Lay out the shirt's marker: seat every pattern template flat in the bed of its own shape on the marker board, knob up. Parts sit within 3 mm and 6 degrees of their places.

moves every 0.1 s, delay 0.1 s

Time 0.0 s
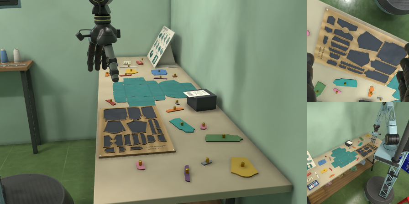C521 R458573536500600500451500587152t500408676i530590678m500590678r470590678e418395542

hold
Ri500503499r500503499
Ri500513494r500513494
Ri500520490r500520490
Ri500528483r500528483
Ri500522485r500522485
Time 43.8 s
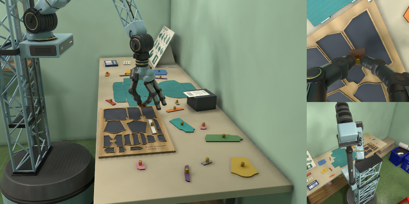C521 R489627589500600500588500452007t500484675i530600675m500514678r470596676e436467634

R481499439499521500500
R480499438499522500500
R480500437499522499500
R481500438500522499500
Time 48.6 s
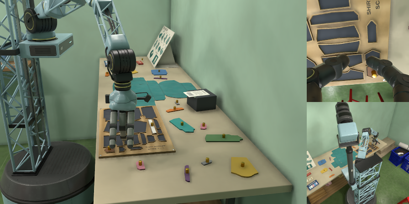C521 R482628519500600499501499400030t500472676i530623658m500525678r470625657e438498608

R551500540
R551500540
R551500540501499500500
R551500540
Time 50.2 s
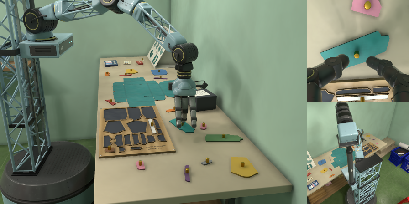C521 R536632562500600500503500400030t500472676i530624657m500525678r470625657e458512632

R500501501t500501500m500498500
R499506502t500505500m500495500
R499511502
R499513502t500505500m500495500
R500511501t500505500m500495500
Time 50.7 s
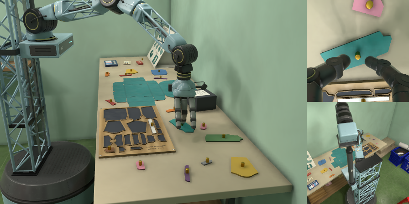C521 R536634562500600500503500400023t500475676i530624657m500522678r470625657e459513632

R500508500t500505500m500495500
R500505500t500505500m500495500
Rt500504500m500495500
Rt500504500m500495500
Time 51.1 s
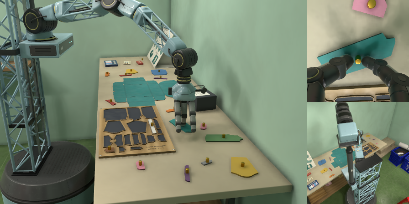C521 R536637562500600500503500400012t500481676i530624657m500516678r470625657e459515631

Rt500504500m500501500
R500501500t500502499i500500501m500496498
Rt500505498i500497503m500490496r500497503
R500500500t500507496i500493506m500483493r500492506
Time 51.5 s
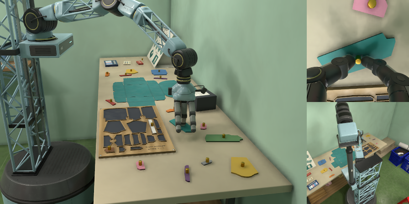C521 R536637562500600500503500400008t500483676i530624657m500515678r470624657e459515631

R500497500t500508497i500493506r500492507
R499494500i500492506r500492506
R497488502500501500500t500509497i500492506m500486494r500492506
R492485506500502500500i500492506r500492506
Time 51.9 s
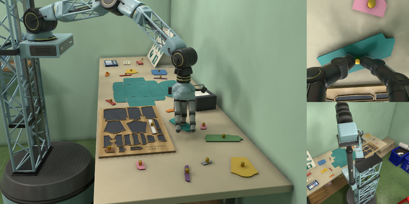C521 R535636562500600500503500400007t500483675i530616664m500513678r470615665e459514632

R484482514500504500500i500492505r500492505
R475482522500506500500i500492505r500492505
R466485530500508500500i500492505r500495503
R459489535500509501500i500492505r500494503e492453530
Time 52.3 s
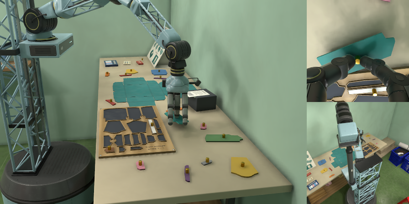C521 R526629571501600500495500400007t500483675i530605671m500513678r470605672e456497639

R455495539501510501500i500492504e491457531
R455498539501510501500
R457502536500510501500r500495502
R463503532500509501500i500497501
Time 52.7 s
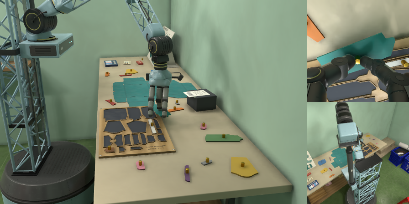C521 R507628586501600500481500402007t500483675i530597675m500513678r470600674e452480651

R471505525501507501500r500495502
R480505517501505501500
R488505510
R494503506500501501500
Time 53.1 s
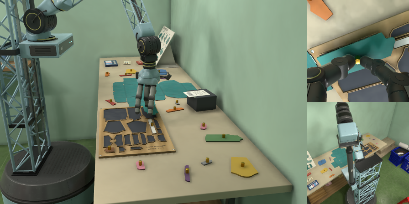C521 R498630594500600500473500404007t500483675i530595676m500513678r470595676e450475655

hold
R499500501
hold
hold
R500505499
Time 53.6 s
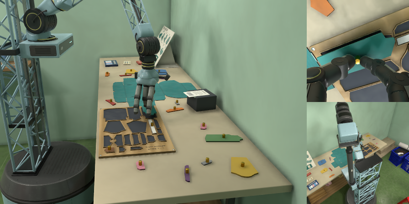C521 R498630594500600500473500404007t500483675i530595676m500513678r470595676e450475655

R500509499500501500500
R500510499
R500507500
R500505500
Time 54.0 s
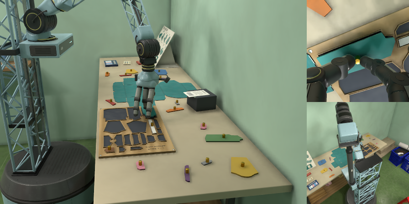C521 R497633594500600500472500404007t500483675i530595676m500513678r470595676e451477654

R500505500
R500504500
hold
R500501500
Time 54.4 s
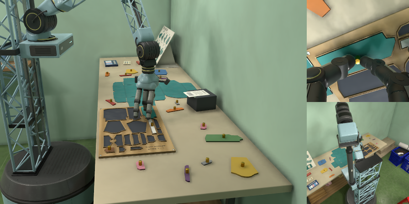C521 R497635594500600500472500404007t500484675i530595676m500513678r470595676e452478654

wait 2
R500500500t500504498m500493497
Rt500500499m500499500
Rt500499500m500501500
hold
R500499500t500499500m500501500
R500498500t500499500m500501500
R500496500t500495500i500502499m500505500r500502499
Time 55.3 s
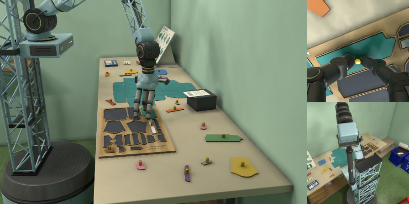C521 R497635594500600500472500404010t500482675i530595676m500515678r470595676e452478654

R500494501t500491500i500515492m500509499r500515492
R500491505i500520489m500509500r500517491
R501489511500498500500i500520488r500516490
R502488523500496500500i500515489r500515489
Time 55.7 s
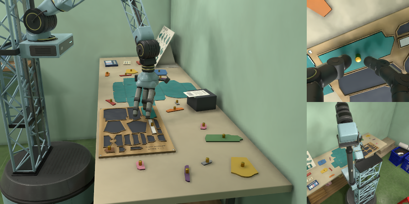C521 R497633595500600500472500404024t500475676i530607670m500523678r470606670e451476655

R503489536500494500500i500510492r500513490
R505492552500492501500i500507494r500509493
R506495562500490501500r500505496
R506498567500489500500
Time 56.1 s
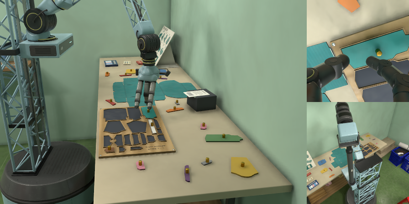C521 R499629608500600500480500402029t500473676i530623659m500525678r470622659e449470663

R506499567500489500500
R506500567500489500500r500501499
R507500567500489500500
R506500566501489500500
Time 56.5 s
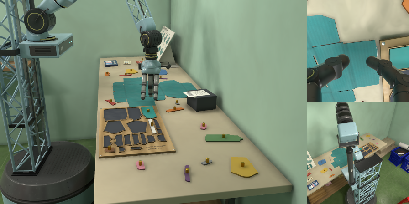C521 R501628636500600499496499400029t500473676i530624657m500525678r470624657e447465679

R506500567501489501500
R506500567500489501500
R506500567500489500500
R506499567501489500500
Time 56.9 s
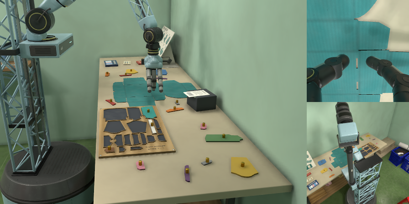C521 R503628663499600499511500401029t500473676i530624657m500525678r470625657e445463694

R506499566501489500500
R506500567500489500500
R506500567500489500500
R506500567500489500500
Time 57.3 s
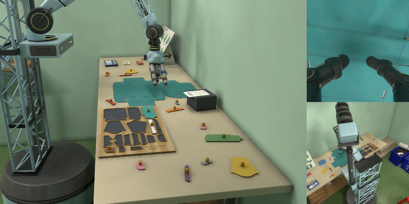C521 R505628691500600500527500404029t500473676i530624657m500525678r470625657e442463709

R506500566501489500500
R506500567501489500500
R506500566500489500500
R506500567500489500500
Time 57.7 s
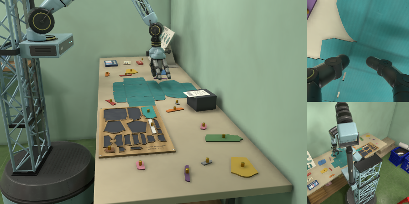C521 R508628722500600500543500410029t500473676i530624657m500525678r470625657e438466727

R506500567501489500500
R506500567501489499500
R506500566500489499500
R506500567500489499500
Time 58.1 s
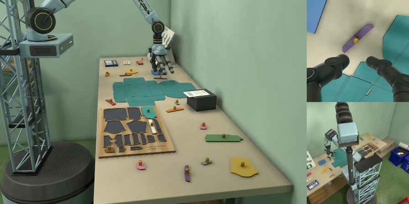C521 R510628746500600500555500417029t500473676i530624657m500525678r470625657e436470737

R506501565501490500500e494518531
R505503559501490500500e496520528
R505505553500491500500e497520523
R504506541500494499500
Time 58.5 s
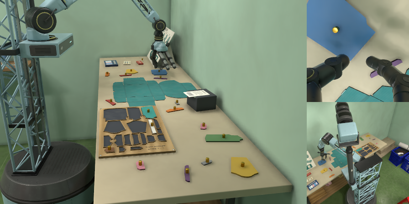C521 R512628772499600500567500426029t500473676i530624657m500525678r470625657e433477750

R503506528501496500500
R501504516501497500500
R501503507
R500501503
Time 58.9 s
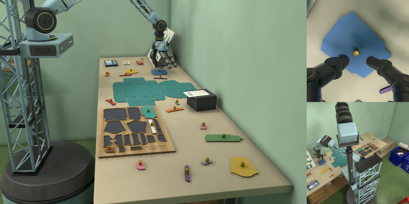C521 R513631786499600499573500431029t500473676i530624657m500525678r470625657e433484755

hold
R500500500
hold
R500501500t500501500m500498500
R499506499t500504500m500495500
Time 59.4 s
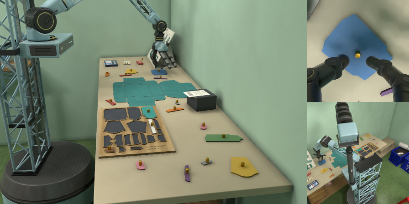C521 R513631786500600500573500431029t500473676i530624657m500525678r470625657e433484755

R499511499
R499514500t500504500m500495500
R500512500t500504500m500495500
R500508500t500504500m500495500
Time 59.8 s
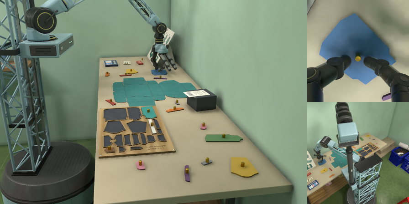C521 R512636786499600500573500431019t500477675i530624657m500519678r470625657e435487756

R500504500t500504500m500495500
R500502500t500504500m500495500
Rt500504501m500495500
Rt500504501m500499500
Rt500500499m500498499
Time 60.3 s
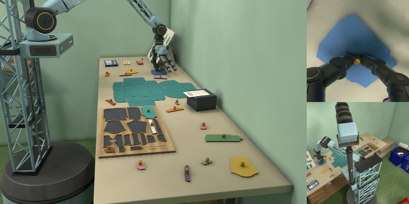C521 R513637786500600500573500431010t500482676i530624657m500515679r470625657e435488756

Rt500503498i500499501m500492497r500498502
R500500499t500506497i500495504m500486494r500493506
R500497499t500508497i500492506m500484494r500493506
R499493498i500493506m500486494r500492506
R498487494t500509496i500492506r500492506
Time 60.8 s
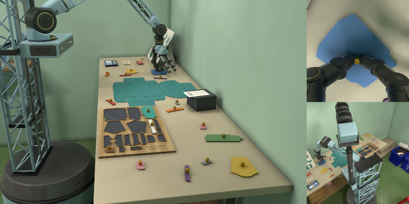C521 R513637786500600500573500431007t500482675i530618662m500512678r470619662e435487756

R496483486i500492506r500492506
R492482472t500509497i500492506r500492505
R488483459i500492505r500492505
R485486446i500493504r500492505
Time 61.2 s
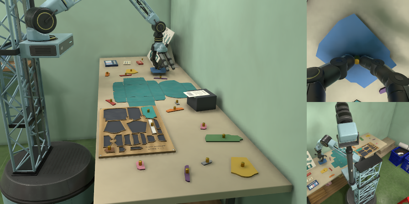C521 R511631780500600500573500431007t500482675i530611668m500512678r470610668e433481752

R482491437500499500500i500496502r500492505
R481496432i500495503r500492505
R480498432i500494503r500494503
R480499433
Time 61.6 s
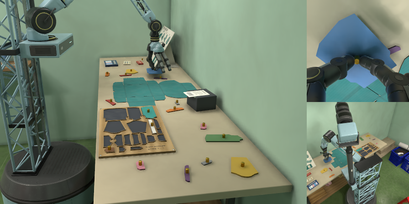C521 R503627752501600500573500432007t500482675i530603673m500512678r470600674e433466736

R480500433
R481500432499499501500i500497501r500498501
R481500432
R481499433i500497501r500497501
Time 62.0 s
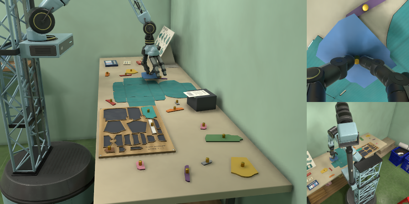C521 R496627728501600500574500432007t500482675i530598675m500512678r470597675e435460723

R480500433
R480499432
R480500432500499501500
R481500433
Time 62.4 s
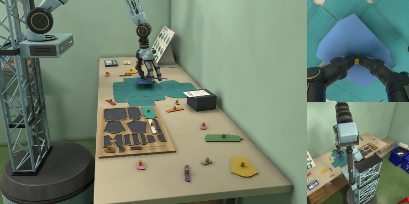C521 R488627697500600500574500433007t500482675i530595676m500512678r470594677e436454700

R480500433
R480500433
R480499433
R481499432
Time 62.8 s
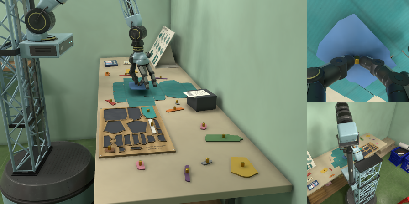C521 R480628670500600500575500434007t500482675i530595676m500512678r470594677e436452680

R481500432499499500500
R481500433
R480500433
R480499433
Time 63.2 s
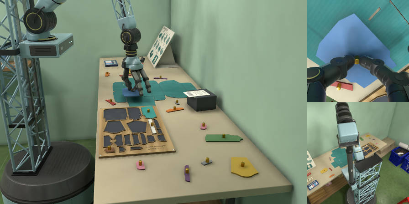C521 R474627645500600500575500434007t500482675i530595676m500512678r470594677e433451665

R480500432
R481500433500499500500
R481501434
R482502438
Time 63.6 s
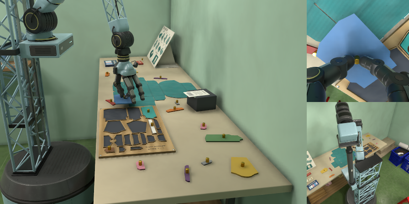C521 R465628614500600500576500435007t500482675i530595676m500512678r470594677e426453641

R483504445
R487505457
R491504469
R495503482
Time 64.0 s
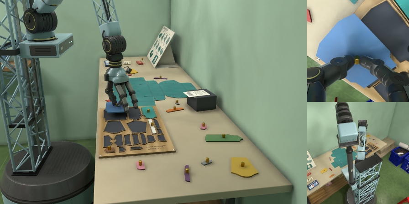C521 R459629593500600500576500435007t500482675i530595676m500512678r470594677e422457628

R497503490
hold
hold
hold
